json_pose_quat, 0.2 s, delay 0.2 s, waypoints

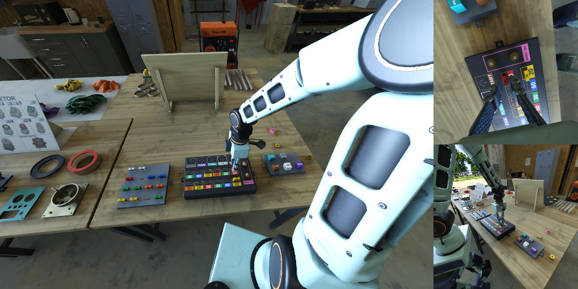R 348 189 90, 0 0 -100, -92 -40 0, 22. Base. Camera -7 159 657, 61 20 -77, 31 -95 0
{"arm": {"position": [0.348, 0.189, 0.090], "rotation": [0.001, -0.835, 0.550, 0.001], "gripper": 0.022}, "base": [0.000, 0.000, 0.000]}

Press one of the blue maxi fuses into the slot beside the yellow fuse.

{"arm": {"position": [0.300, 0.308, 0.102], "rotation": [0.000, -0.835, 0.550, 0.006]}}
